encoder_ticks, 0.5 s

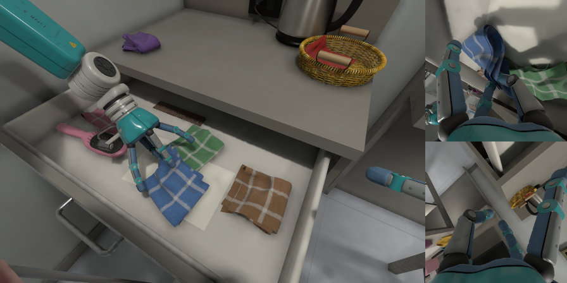R joints 40 44 -83 142 -10 -93 85, 345 -130 238, 77 18 -61, 59 15 79, 16, tips 0 -15 123, 96 0 109, 0 15 123, -96 0 108. L joints 47 64 -101 93 -27 24 55, 313 259 52, -3 -69 -72, 12 71 -69, 0, tips 0 4 124, 75 0 122, 0 -8 128, -76 0 122. Torso joints 451. Base. Head 31 49. Camera 143 41 411, 56 34 -75, 52 -85 0
2502,2546,1105,3663,1929,993,3009,16,0,-15,123,96,0,109,0,15,123,-96,0,108,2578,2772,897,3103,1742,2326,2677,0,0,4,124,75,0,122,0,-8,128,-76,0,122,451,0,0,2048,2405,2601

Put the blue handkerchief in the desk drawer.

2502,2546,1105,3663,1929,993,3010,16,0,-15,123,97,0,109,0,15,123,-97,0,109,2579,2762,889,3078,1745,2326,2690,0,0,-12,114,75,0,122,0,24,109,-75,0,122,451,0,0,2048,2404,2600
